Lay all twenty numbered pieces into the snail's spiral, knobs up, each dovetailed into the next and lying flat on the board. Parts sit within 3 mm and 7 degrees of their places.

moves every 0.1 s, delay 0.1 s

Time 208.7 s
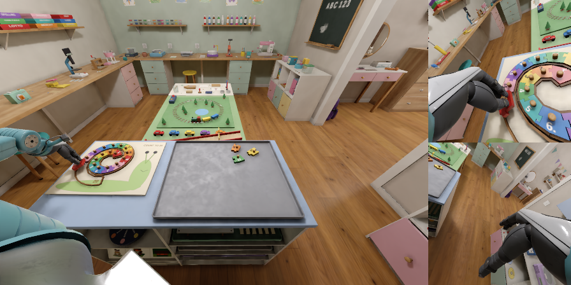C541 R630545214500600500549500587096t515488623i521606624m504606625e592528134 L347618355517598504564492424003t516464625i524447626m507445626e371548267 E529541

hold
hold
L499502500501502501500
L498504501502504502500
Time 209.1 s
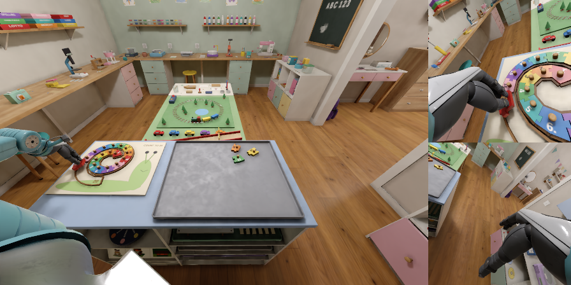C541 R630545214500600500549500587096t515488623i521606624m504606625e592528134 L347619355517599504563493423003t516464625i524447626m507445626e371548266 E529541

L499505501
L500504501501502500500
L500503502
L499501503500502500500
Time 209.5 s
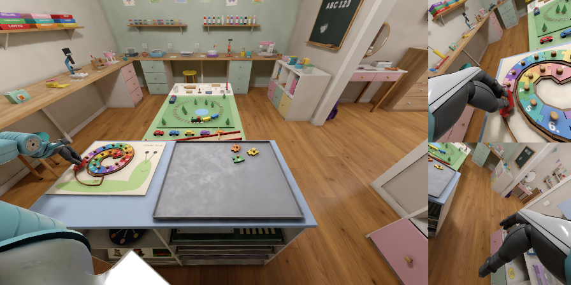C541 R630545214500600500549500587096t515488623i521606624m504606625e592528134 L347620356516599505561495421003t516464625i524447626m507445626e371548267 E529541

L500500502
L501500500500502500500
L502500499
L503500500
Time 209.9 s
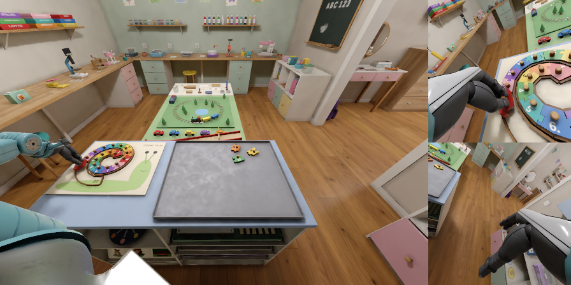C541 R630545214500600500549500587096t515488623i521606624m504606625e592528134 L347620356516599505559495419003t516464625i524447626m507445626e371548267 E529541

L502501501
L501502500500500501500
L501503499500500504500
L501503499501500506500
